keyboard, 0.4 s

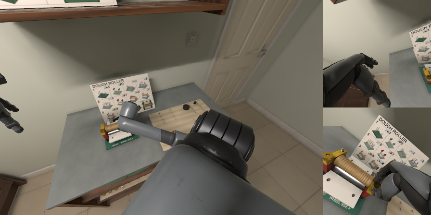R -210 566 417, -3 100 -2, -40 1 92, 15, tips 16 32 123, 25 64 124, 6 63 124, -13 42 57. L -476 280 209, 0 100 0, 80 0 -61, 96, tips 17 13 122, 29 -106 123, 6 -107 125, -18 -107 121. Base. Head -53 47. Camera 710, 0 73 68, 100 0 0

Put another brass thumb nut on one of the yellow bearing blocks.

R> f9 s1 x15 ring 0 1 -1
